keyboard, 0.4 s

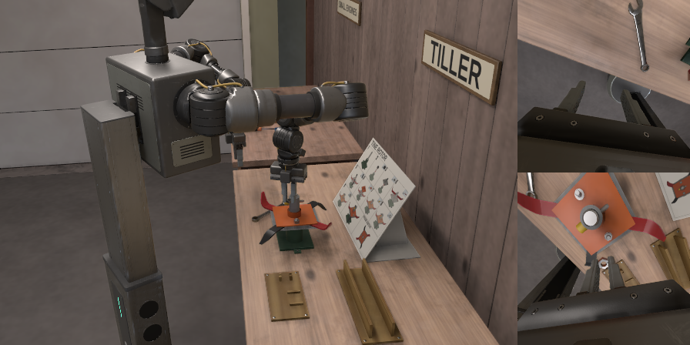R 70 779 1477, 0 100 0, 95 0 -32, 16. L -111 790 1840, 0 100 0, 22 0 -98, 64. Base. Camera 1808, -2 42 91, 100 4 0

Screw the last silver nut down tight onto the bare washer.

R> d11 r7 w80 q32 x9
